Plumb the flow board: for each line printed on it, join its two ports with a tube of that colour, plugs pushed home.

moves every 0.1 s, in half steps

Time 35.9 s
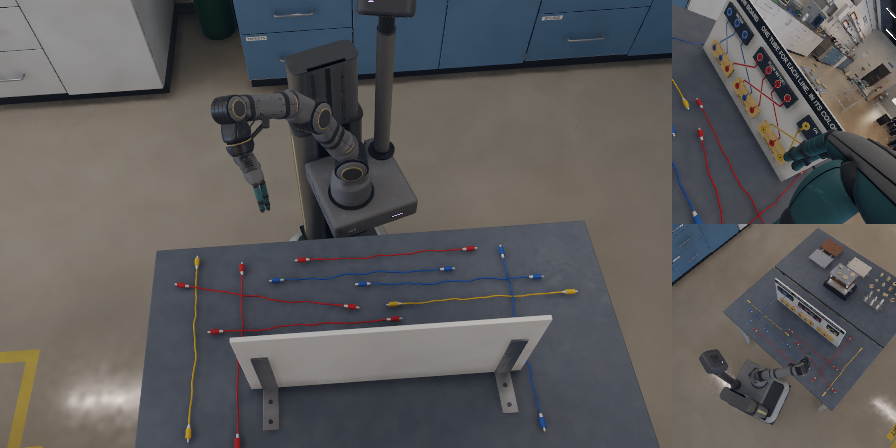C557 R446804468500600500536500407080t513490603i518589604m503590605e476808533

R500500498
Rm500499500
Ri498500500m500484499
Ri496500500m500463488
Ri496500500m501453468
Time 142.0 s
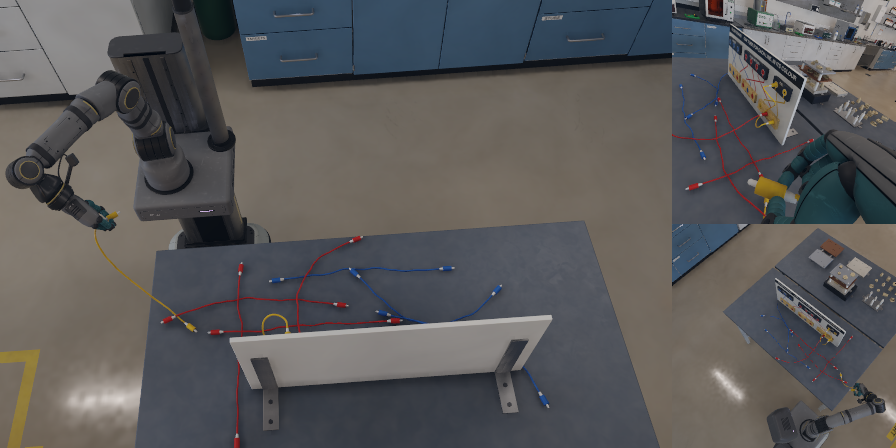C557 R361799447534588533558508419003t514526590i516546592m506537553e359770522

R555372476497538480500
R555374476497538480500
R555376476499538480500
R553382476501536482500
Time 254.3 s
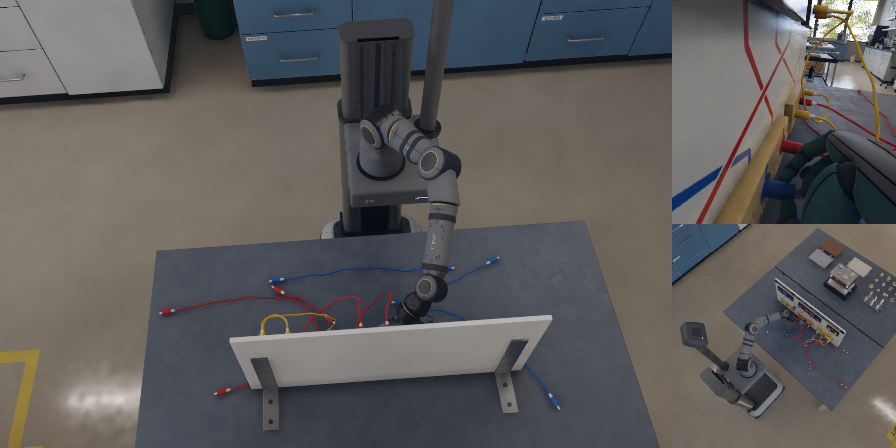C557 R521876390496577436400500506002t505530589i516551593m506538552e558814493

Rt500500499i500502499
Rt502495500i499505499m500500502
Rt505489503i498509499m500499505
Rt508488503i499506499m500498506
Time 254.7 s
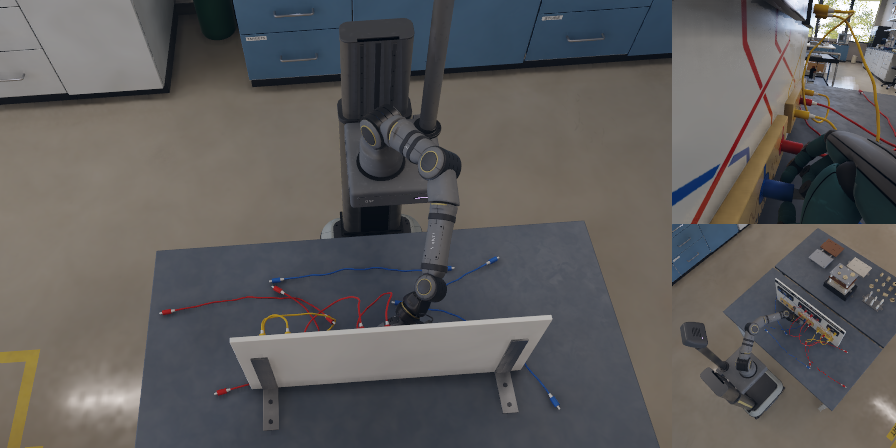C557 R521876390496577437400500506009t506525589i515556592m506538554e558814493

Rt507494502m500499506
R498498502t505499500m500500505
R499488512m499500506
R497472524
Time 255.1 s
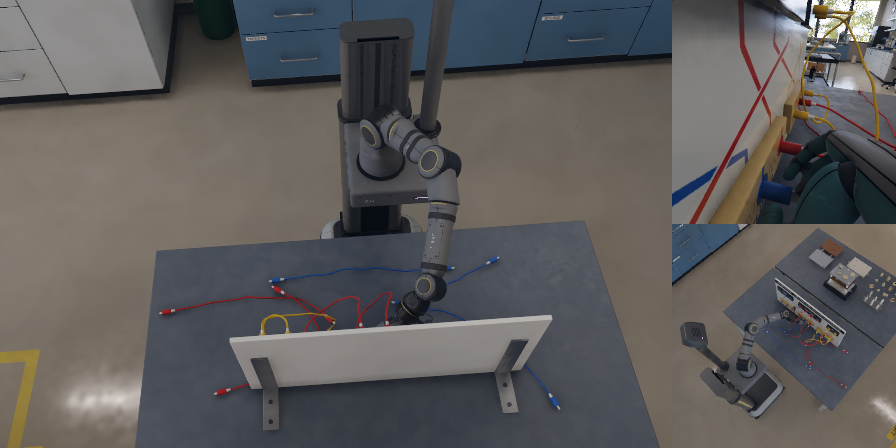C557 R521876391496577437400500506015t513520590i514559591m505537561e558813494

R496450542
R494436556m501500500
R496448548m500500499
R497468530m500500499
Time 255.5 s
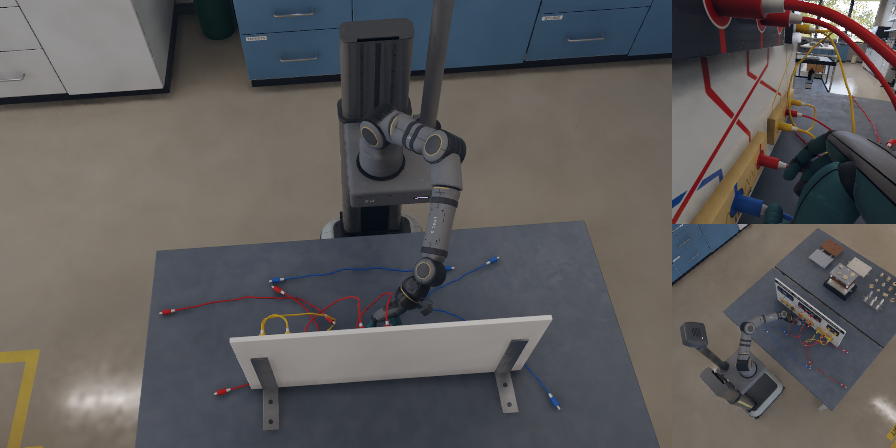C557 R520867398497577436400500505015t514520590i514559591m505536563e560804500

hold
hold
hold
hold
R524494503t500501500i500499500
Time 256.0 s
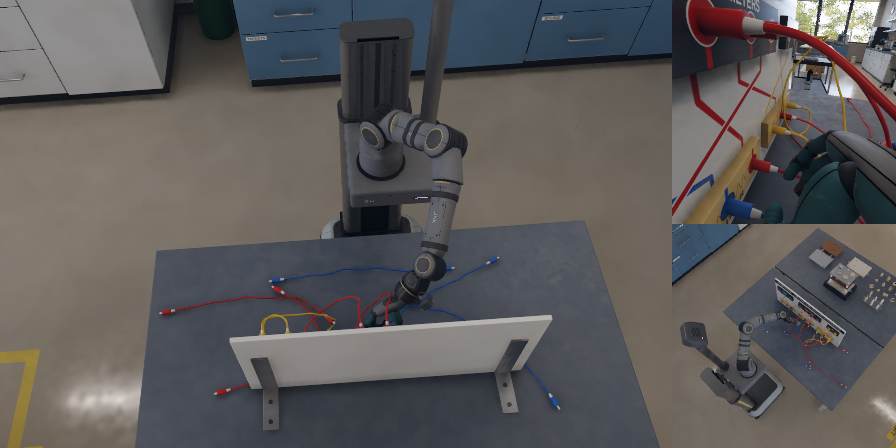C557 R520866399496577436400500506015t514520590i514559591m505536563e561803502

R554488510t501506499i501495499m500500498
R589478520t500502500i500498500m500500499
R612472533t501506498i501494498m500500498
R622468549502498500500t500498501i499502501m500500501
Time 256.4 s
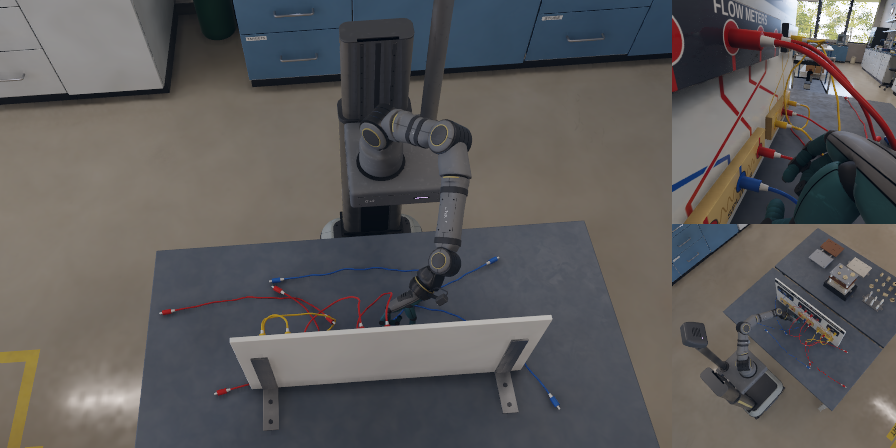C557 R531863402496577436400500506010t514524590i515555591m505536561e565802506

R625466563504494500500
R617464577512482499500e515450575
R610462585520468501500
R600464596528458501500t500499500
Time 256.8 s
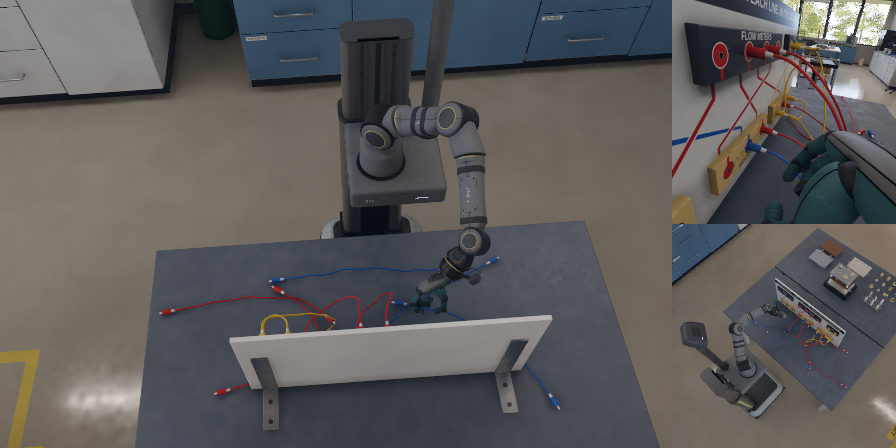C557 R551858413501580440400500498013t514522591i514558592m505536562e569795517

R592464604530452503500
R581464613532450507500
R567466621534448509500
R545468626537444512500
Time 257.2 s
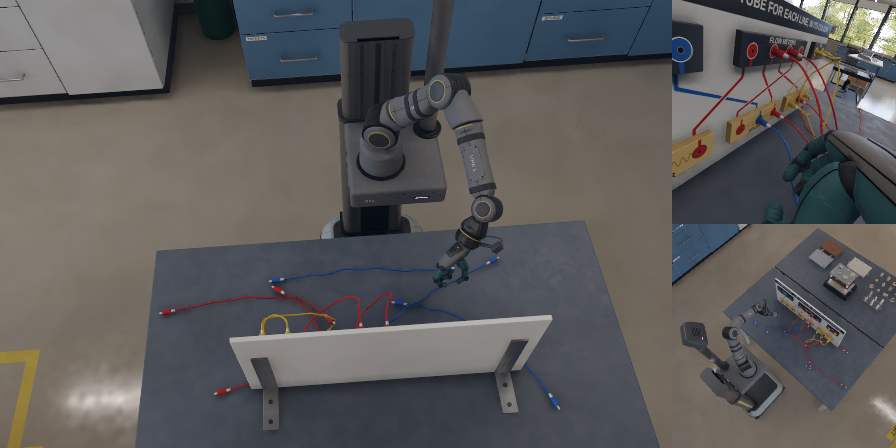C557 R565852431513589456404499471013t514521591i514558592m505536562e562783531

R523474627537440514500
R493480620535438519500
R465490610533440521500
R438500587529448521500
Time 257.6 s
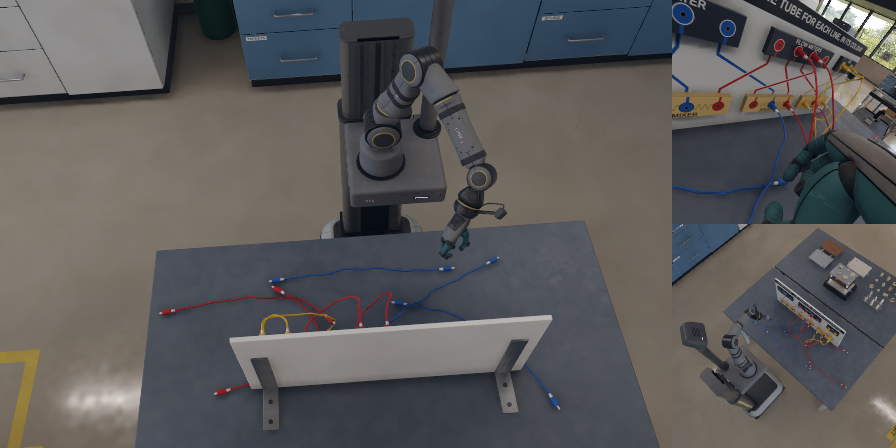C557 R567849451515596478419499442013t514521591i514558592m505536562e543772539

R427508563523458517500
R441508537514474511500
R465506518
hold
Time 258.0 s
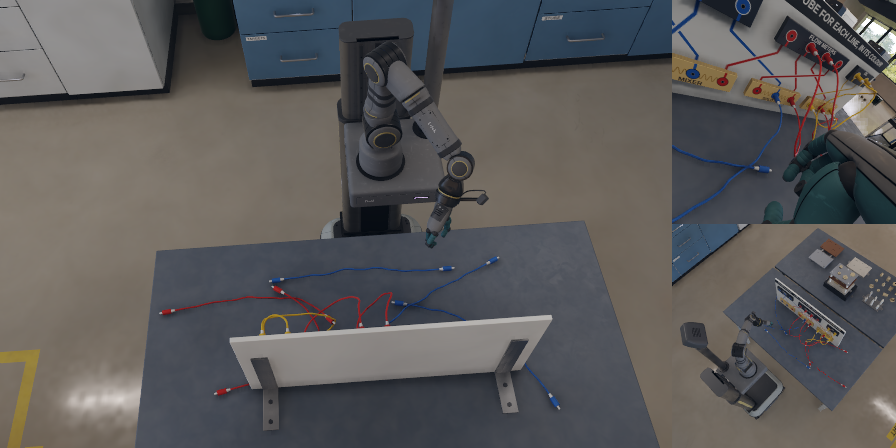C557 R558850460511599490431500428013t514521591i514558592m505536562e523769538

hold
hold
hold
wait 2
B499497500
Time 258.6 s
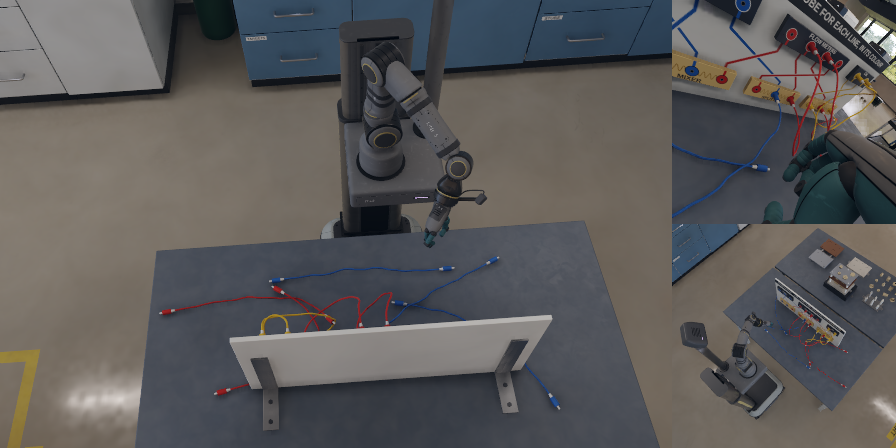C557 R557850460510599490431500428013t514521591i514558592m505536562e522769538

B498490500
B496479500
B493467500
B491457500
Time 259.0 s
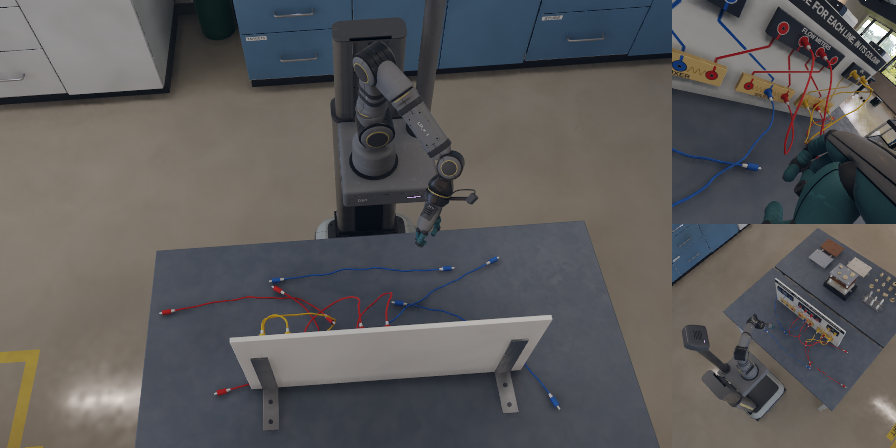C557 R549850461510599490431500428013t514521591i514558592m505536562e514769539

B489448500
B488442501
B486437501
B486435500
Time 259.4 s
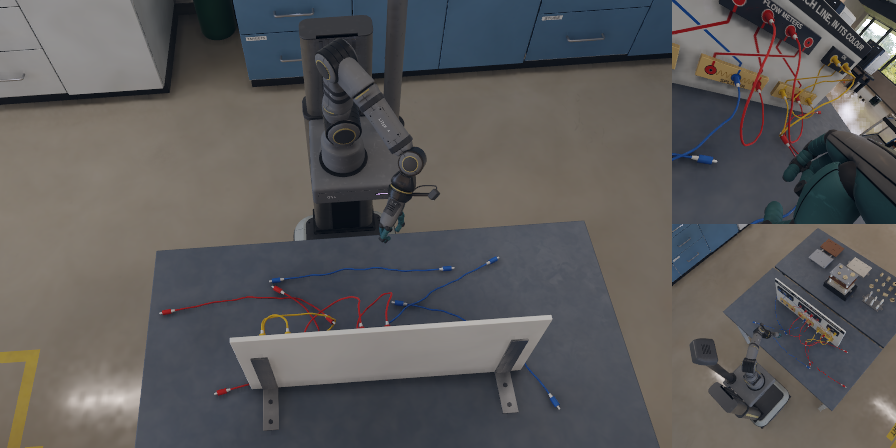C557 R525850465510599490431500428013t514521591i514558592m505536562e490769543

B486434500
B487435501
B487438501
B488444500
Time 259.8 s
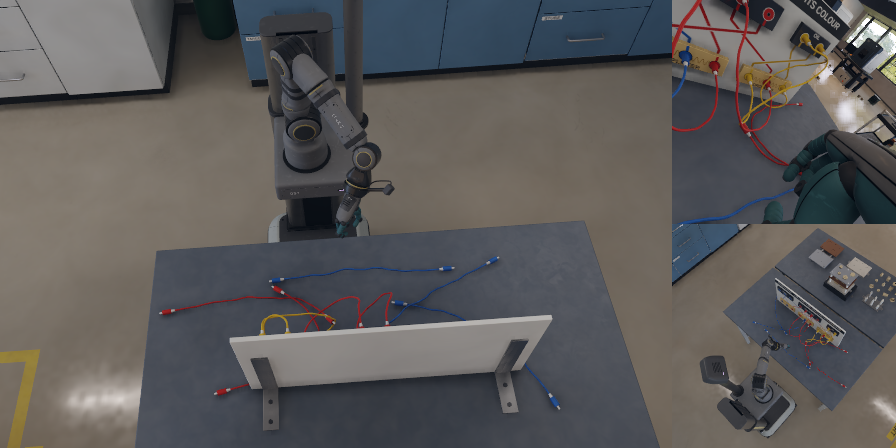C557 R497850469510599490431500428013t514521591i514558592m505536562e462769547

B489452500
B492461500
B494471500
B496482500
